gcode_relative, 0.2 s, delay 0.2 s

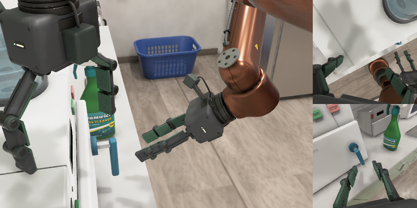R 525 234 1004, 74 32 -59, 38 -92 -2, 56. L 473 491 1214, 0 0 -100, 0 -100 0, 138. Camera 169 742 1507, 46 -71 -54, -84 -55 -1

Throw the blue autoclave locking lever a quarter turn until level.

T1 G91 G1 X0.0 Y2.3 Z-1.4 A0.3 B-0.7 C0.4 S56.5
